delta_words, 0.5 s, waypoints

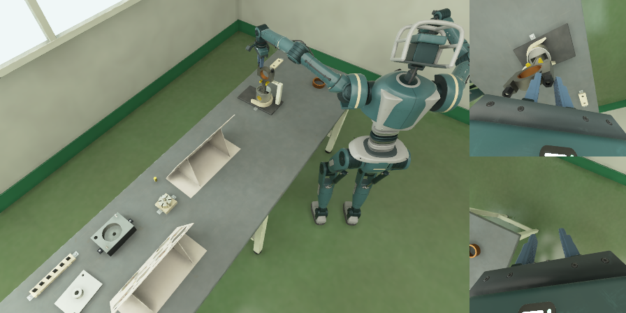R 1122 1080 1665, 0 93 37, 100 1 -1, 44. L 140 1123 1498, 2 100 0, -29 1 96, 27. Base. Camera 1409, -1 81 59, 100 1 0

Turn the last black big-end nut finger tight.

R right 0 L right 0 tipnear 1 ccw 51 tipleft 1 close 15
